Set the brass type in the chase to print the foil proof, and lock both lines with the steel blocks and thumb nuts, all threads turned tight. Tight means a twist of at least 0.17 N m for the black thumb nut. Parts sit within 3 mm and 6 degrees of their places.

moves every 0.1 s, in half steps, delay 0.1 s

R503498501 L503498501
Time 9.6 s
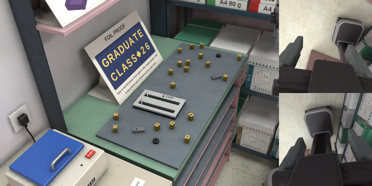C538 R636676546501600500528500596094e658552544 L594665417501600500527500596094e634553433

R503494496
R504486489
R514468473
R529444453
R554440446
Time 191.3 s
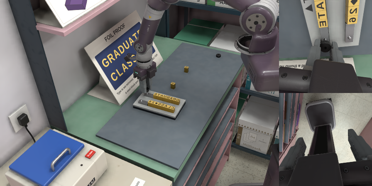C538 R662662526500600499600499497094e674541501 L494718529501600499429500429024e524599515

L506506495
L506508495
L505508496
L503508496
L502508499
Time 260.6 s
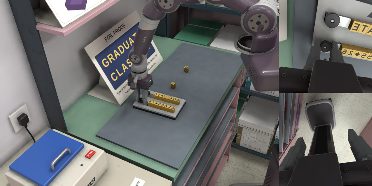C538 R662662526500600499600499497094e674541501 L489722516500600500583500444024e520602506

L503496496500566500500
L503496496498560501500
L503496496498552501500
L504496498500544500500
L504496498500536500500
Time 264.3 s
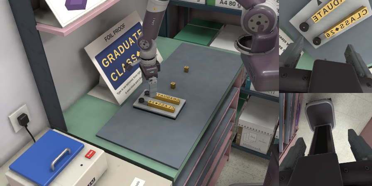C538 R662662526501600499600499497094e674541501 L500703512499600500534501406094e528582503

L579440476499432498500
L558454482499450498500
L532472489498472496500
L515488495498488496500
hold
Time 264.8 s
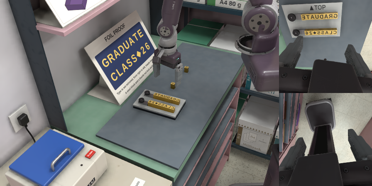C538 R662662525501600499600499497094e674541501 L517689507499600500577501436094e540566500

hold
hold
hold
hold
hold
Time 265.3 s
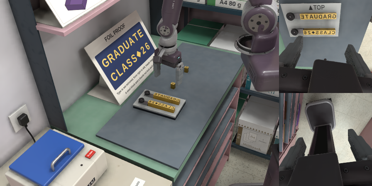C538 R662662526500600499600499497094e674541501 L517689507500600500578500437094e540566500

hold
hold
hold
hold
hold
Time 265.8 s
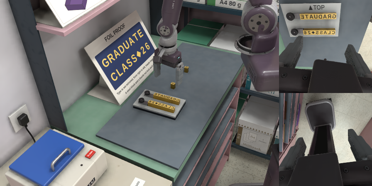C538 R662662526501600499600499497094e674541501 L517689507500600500578500437094e540566500

hold
hold
hold
hold
hold
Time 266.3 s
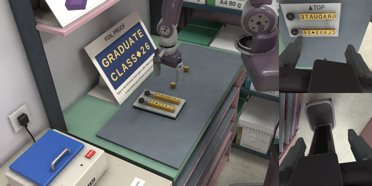C538 R662662526501600499600499497094e674541501 L517689507500600500578500437094e540566500

done
